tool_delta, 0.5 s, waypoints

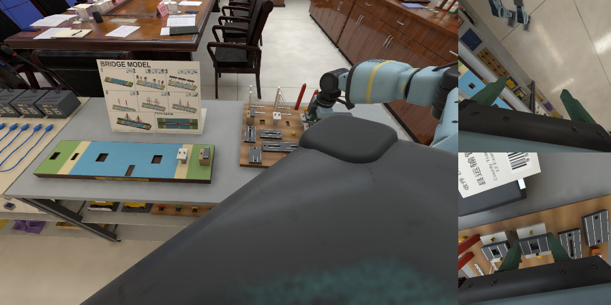R 352 517 556, 0 100 0, -9 0 -100, 50. L -418 207 -33, 0 100 0, -79 0 -62, 110. Base. Head -38 51. Camera 1388, 0 78 63, 100 0 0

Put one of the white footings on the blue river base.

R462511442499500499490 L500499500500500500500 B500500500
